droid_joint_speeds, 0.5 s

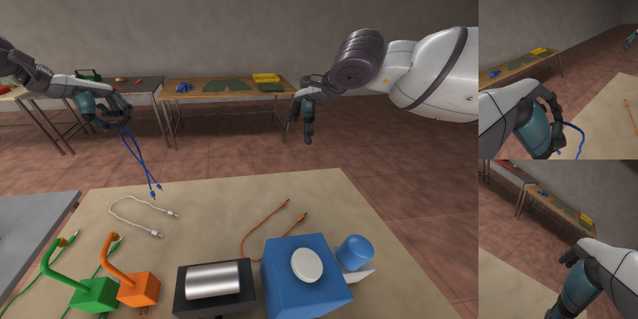R joints 117 67 -97 123 -111 74 -120, 613 -272 1249, 0 0 -100, 100 0 0, 119, tips 21 -14 152, 30 130 154, 6 130 155. L joints 115 73 -95 109 108 -58 17, 617 290 1286, -15 -31 -94, -91 42 0, 0, tips 26 -47 133, 32 -63 136, 9 -56 78. Torso joints 559. Base. Camera 126 -9 1548, 75 -9 -65, -11 -99 0

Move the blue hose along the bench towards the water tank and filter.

[0.00, -0.01, 0.00, 0.00, 0.00, 0.00, 0.00, 0.00, 0.000, 0.000, 0.000, 0.000, 0.000, 0.000, 0.000, 0.000, 0.000, -0.02, 0.10, 0.05, 0.48, -0.20, 0.06, 0.39, 1.00, 0.004, -0.010, -0.005, 0.003, 0.010, -0.006, 0.000, 0.000, 0.000, 0.000, 0.000, 0.000, 0.000]
